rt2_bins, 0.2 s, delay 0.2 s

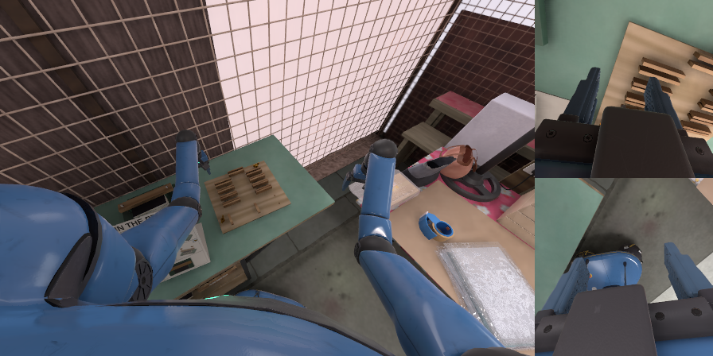R 615 -233 203, 0 0 -100, 0 -100 0, 94. L 578 461 130, 0 0 -100, 75 -66 0, 56. Base. Camera 99 21 879, 58 14 -81, 24 -97 0

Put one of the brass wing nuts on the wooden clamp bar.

0 128 128 128 128 128 128 0 128 128 128 128 128 128 102 143 113 128
